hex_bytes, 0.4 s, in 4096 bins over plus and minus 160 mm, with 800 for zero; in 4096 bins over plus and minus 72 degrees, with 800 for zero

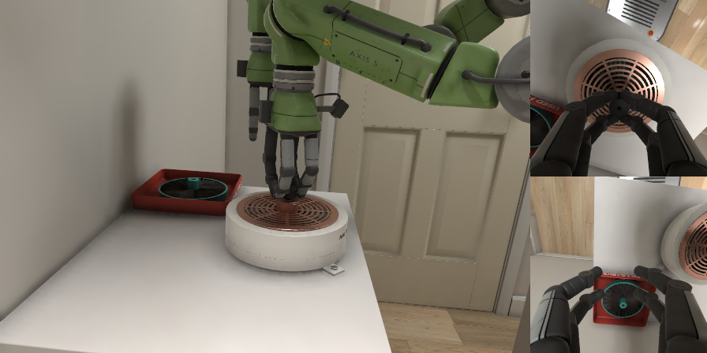R 1 155 821, 0 100 0, 3 0 -100, 44, tips 19 -30 147, 18 30 147, -18 30 147, -18 -30 146. L 44 203 610, 1 100 0, 32 0 -95, 2, tips 19 9 146, 18 -9 146, -18 -6 146, -18 9 146. Base. Camera 298, 1 29 96, 100 -5 0

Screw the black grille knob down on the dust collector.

7FD7FB803800800800A638008008008008008008008008008008008007F97F480A8067F4D40FFF800800800800800800800800800800800800800800800
